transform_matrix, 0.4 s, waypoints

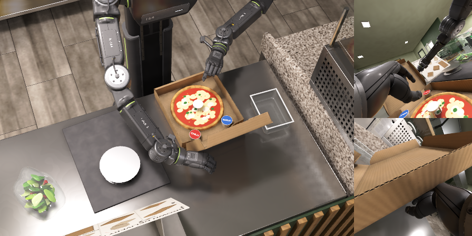R 693 -40 84, 24 47 -85, 39 76 53, 12, tips 13 27 105, 18 52 106, 4 52 105, -10 52 103, -23 54 92. L 356 77 131, 48 -59 -65, -62 29 -73, 14, tips 13 -21 105, 12 -58 105, 6 -37 62, -9 -34 55, -18 -33 50. Base. Camera 1406 -475 1736, -48 20 -85, 36 93 2
right matrix: -0.891 0.386 0.240 0.693 0.455 0.757 0.469 -0.040 0.000 0.527 -0.850 0.084; gripper: 0.012; thumb: 0.013 0.027 0.105; index: 0.018 0.052 0.106; middle: 0.004 0.052 0.105; ring: -0.010 0.052 0.103; little: -0.023 0.054 0.092
left matrix: -0.620 -0.619 0.482 0.356 -0.752 0.291 -0.592 0.077 0.226 -0.729 -0.646 0.131; gripper: 0.014; thumb: 0.013 -0.021 0.105; index: 0.012 -0.058 0.105; middle: 0.006 -0.037 0.062; ring: -0.009 -0.034 0.055; little: -0.018 -0.033 0.050
base: 0.000 0.000 0.000

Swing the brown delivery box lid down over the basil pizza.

right matrix: -0.890 0.387 0.242 0.693 0.456 0.757 0.467 -0.040 -0.003 0.526 -0.850 0.083; index: 0.017 0.052 0.106; middle: 0.004 0.051 0.105
left matrix: -0.799 -0.502 0.332 0.299 -0.597 0.589 -0.545 0.027 0.078 -0.633 -0.770 0.106; thumb: 0.012 -0.020 0.105; middle: 0.006 -0.037 0.063; little: -0.018 -0.033 0.049
